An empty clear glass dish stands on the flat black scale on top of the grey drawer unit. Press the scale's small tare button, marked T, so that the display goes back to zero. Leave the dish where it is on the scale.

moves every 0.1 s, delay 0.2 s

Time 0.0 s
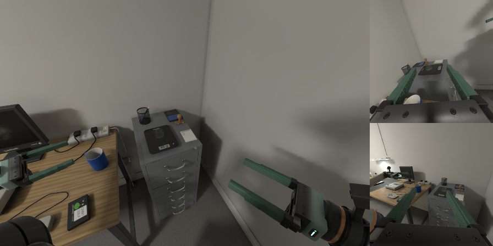C536 R533569297426507566567514573080e595614207 L403587327575508565563518425080e394596227

hold
L505501503499499500500
L511503507497497501500
L520507512494494501500
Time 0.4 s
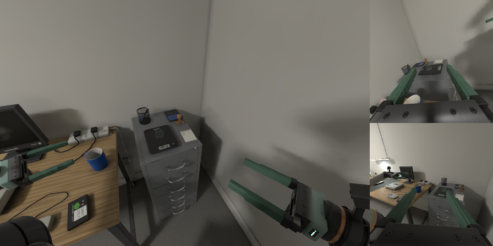C536 R533569297426507566567514573080e595614207 L403587327575508566564518425080e394596227

L528509516492491502500
L534511520491489502500
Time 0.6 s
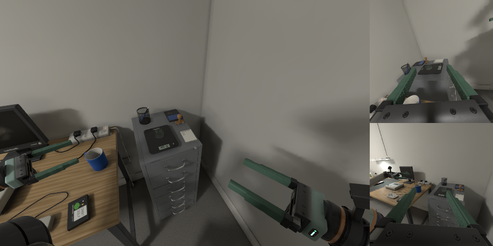C536 R533569297426507566567514573080e595614207 L407588329573510567566516426080e394596227

L538513523490488502500e499496495
L540514524489487502500e495496502
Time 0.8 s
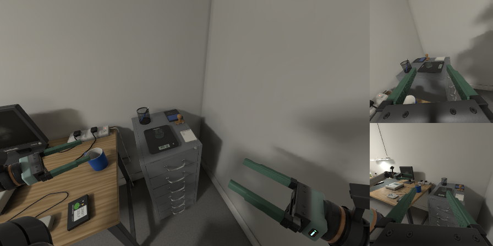C536 R533569297426507566567514573080e595614207 L413590333568516572571513430080e395595224

L541513524489487503460e491495511
L539513523489488503460e484491520
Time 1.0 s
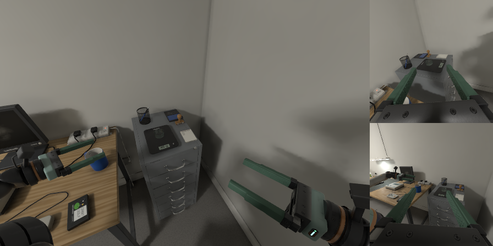C536 R533569297426507566567514573080e595614207 L422593338560523576577509436080e395594223

L536512520491490502460e488500528
L535513519491490502460e503522536
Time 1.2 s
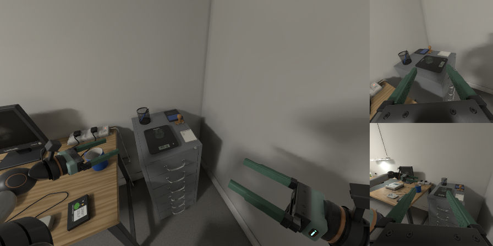C536 R533569297426507566567514573080e595614207 L431596343552531579582506443073e393594225

L534514521490489502460e515534547
L536515524489487502460
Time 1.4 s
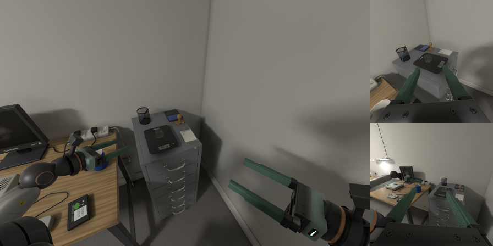C536 R533569297426507566567514573080e595614207 L439599347546537581586504449055e390593231

L536517525489486503460
L535516524489487503467e523516565
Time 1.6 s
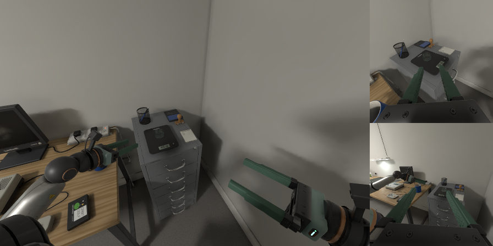C536 R533569297426507566567514573080e595614207 L447602352538544581590501457037e393600241

L531515522491490502500e523509555
L528514519493492501500e522504545
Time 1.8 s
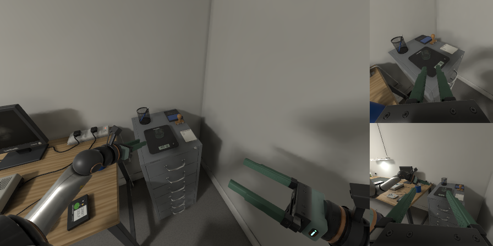C536 R533569297426507566567514573080e595614207 L455606357529551581594500466019e399607255

L529513517494494501500e499481549
L528514517496496501500e481456555
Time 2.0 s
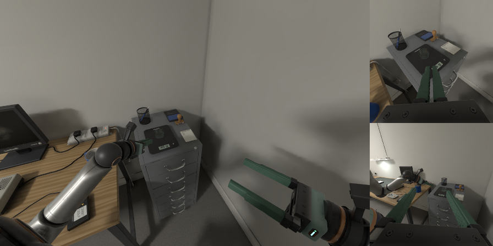C536 R533569297426507566567514573080e595614207 L462609362522557579596500473001e404609267

L523516517496497501500e485453550
L522518517496497500500e499463543
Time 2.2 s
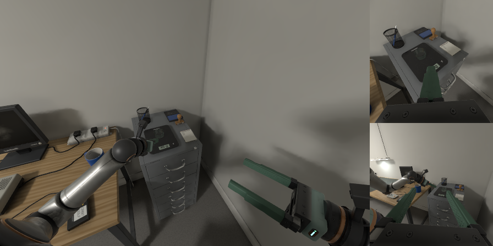C536 R533569297426507566567514573080e595614207 L468612366518560578597500478000e405606278

L524520519e508468540
L525523521498499500500e514473535
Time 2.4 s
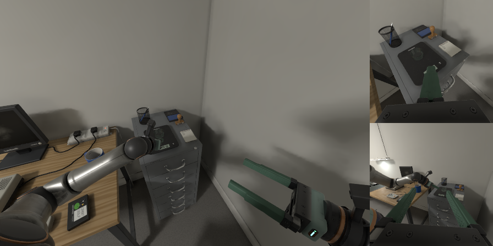C536 R533570297426507566567514573080e595614207 L473615370515562577598500481000e402596290

L523525522e518475532
L520525521e517478526
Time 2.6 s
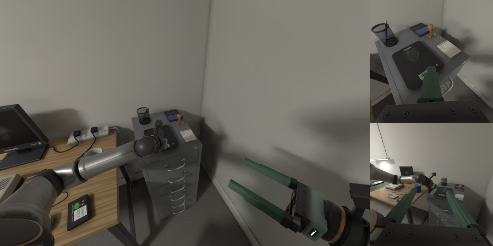C536 R533569297426507566567514573080e595613207 L478619374514563577598500482000e404589298

L513522517e514483519
L508518512e511487513
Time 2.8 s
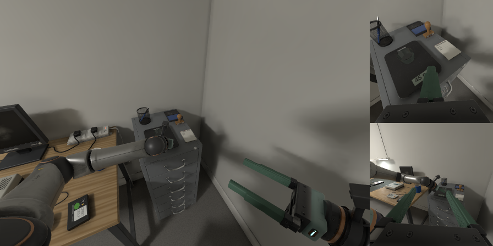C536 R533569297426507566567514573080e595614207 L483625379513563577599501483000e408584306

L504513507e507491508
L502507504e503495504
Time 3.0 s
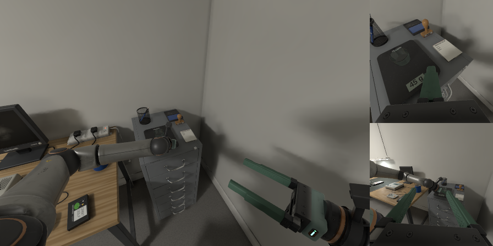C536 R533569297426507566567514573080e595614207 L486629383513563577598500483000e412580310

L501503501e501498502
hold
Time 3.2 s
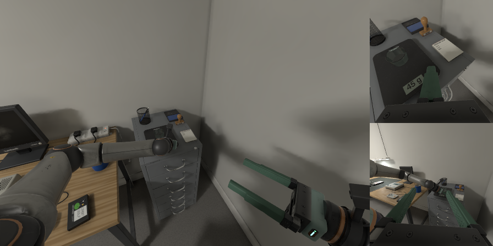C536 R533570297426507566567514573080e595614207 L486632385513563576598500482000e413578312

hold
L500500500
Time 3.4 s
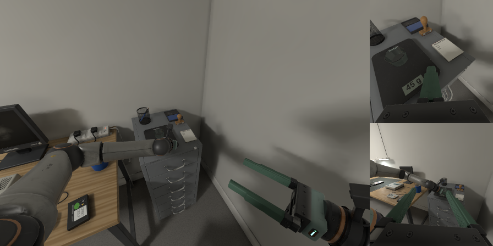C536 R533569297426507566567514573080e595614207 L486632385514563576598500482000e414577312

hold
L499502501
L497503501
L497504501e499494502
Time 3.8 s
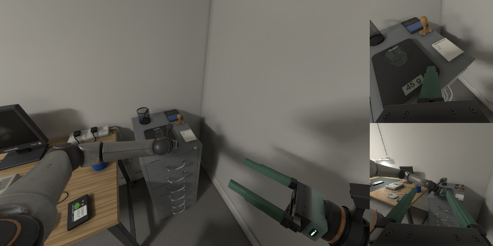C536 R533569297426507566567514573080e595614207 L486632385514563576598500482000e414577312

L497505502e500490504
L499504502e501491504
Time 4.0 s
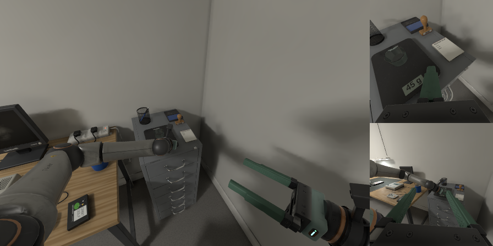C536 R533569297426507566567514573080e595614207 L486633385514563576598500482000e413577312

L499505501e502492504
L500506500e503490505
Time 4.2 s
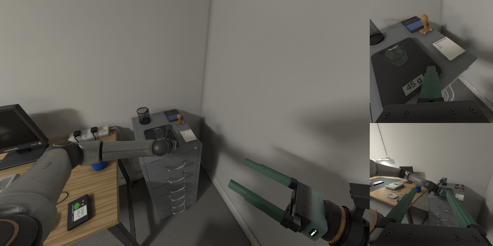C536 R533569297426507566567514573080e595614207 L485634385514563576598500482000e414575313

L501506500e504488506
L501507500e506487507
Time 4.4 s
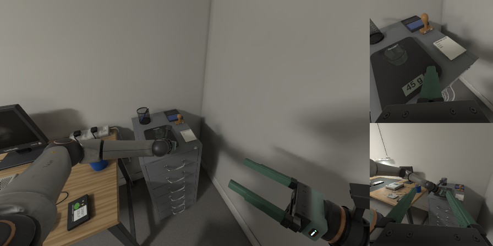C536 R533569297426507566567514573080e595614207 L485635386514563576598500482000e414574314

L500509499e507487507
L499501499499500500500e497505497
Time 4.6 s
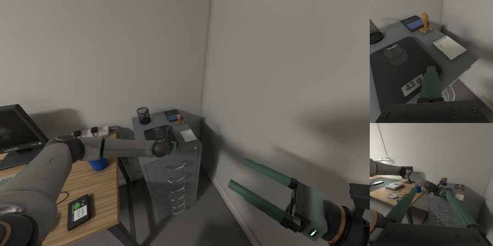C536 R533569297426507566567514573080e595614207 L485635386514562577598500482000e415571316

hold
hold
